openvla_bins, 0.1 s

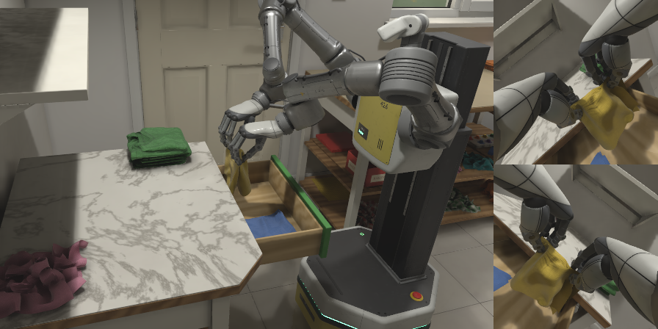R -45 -63 1318, -33 90 29, -77 -8 -63, 0, tips 18 47 132, 26 63 135, 7 63 135, -11 57 132. L -13 -18 1240, -38 82 43, 92 30 25, 0, tips 18 -47 132, 24 -63 135, 7 -63 135, -11 -59 132. Base. Camera 1457, 5 -87 -49

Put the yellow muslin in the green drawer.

126 133 130 125 126 132 0 128 128 128 128 128 128 128 128 128 128 128 128 126 133 130 128 126 132 0 128 128 128 128 128 128 128 128 128 128 128 128 128 128 128
